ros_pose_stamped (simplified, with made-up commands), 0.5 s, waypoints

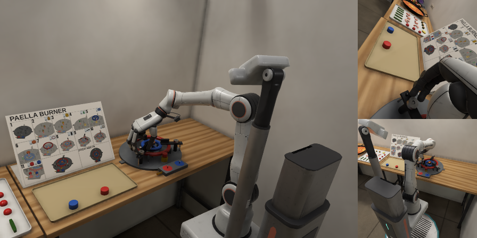R 527 200 87, 0 5 -100, 23 97 4, 44, tips -3 26 175, 34 92 178, 9 92 177, -14 57 93, -30 56 84. Base. Camera -482 796 760, 72 -57 -39, -58 -81 12
pose: {position: {x: 0.5271, y: 0.2002, z: 0.0865}, orientation: {x: -0.117, y: -0.993, z: -0.023, w: 0.001}}
gripper: {position: 0.0443}
thumb: {thumb_x: -0.0025, thumb_y: 0.0261, thumb_z: 0.1746}
index: {index_x: 0.0339, index_y: 0.0917, index_z: 0.1778}
middle: {middle_x: 0.0088, middle_y: 0.0918, middle_z: 0.1774}
ring: {ring_x: -0.0138, ring_y: 0.0573, ring_z: 0.0927}
little: {little_x: -0.0301, little_y: 0.0558, little_z: 0.0837}
base: {forward: 0.0000, left: 0.0000, turn_left: 0.000}

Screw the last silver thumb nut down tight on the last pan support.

pose: {position: {x: 0.5265, y: 0.1998, z: 0.0869}, orientation: {x: -0.114, y: -0.993, z: -0.022, w: -0.002}}
gripper: {position: 0.0246}
thumb: {thumb_x: 0.0216, thumb_y: 0.0449, thumb_z: 0.1767}
index: {index_x: 0.0339, index_y: 0.0877, index_z: 0.1778}
middle: {middle_x: 0.0088, middle_y: 0.0878, middle_z: 0.1774}
ring: {ring_x: -0.0138, ring_y: 0.0573, ring_z: 0.0937}
little: {little_x: -0.0297, little_y: 0.0558, little_z: 0.0838}
base: {forward: -0.0007, left: 0.0003, turn_left: 0.001}
